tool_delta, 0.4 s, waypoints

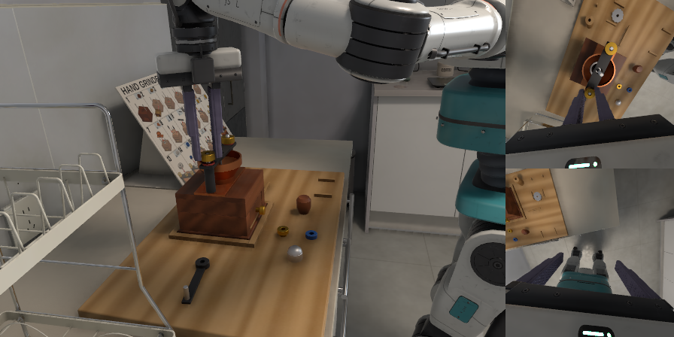R 302 67 1003, 0 100 0, 58 0 81, 128. L -90 225 637, 0 100 0, 95 0 30, 25. Base. Camera 415, -2 38 93, 100 5 0

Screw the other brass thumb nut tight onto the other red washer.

L499499502500500523476 B500500500
